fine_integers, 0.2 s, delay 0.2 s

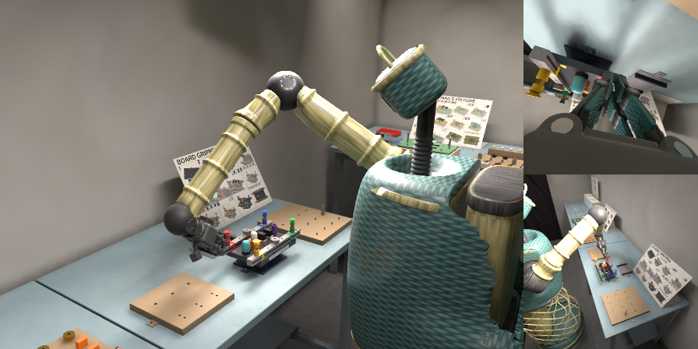R 613 64 81, 5 -75 -66, 100 6 0, 7. Base. Camera -265 1153 783, 52 -79 -32, -83 -55 0
61298,6426,8060,16577,17650,-7422,674,0,0,0

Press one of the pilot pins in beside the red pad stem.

61284,6203,8235,16628,17718,-7398,4,-10,12,-3
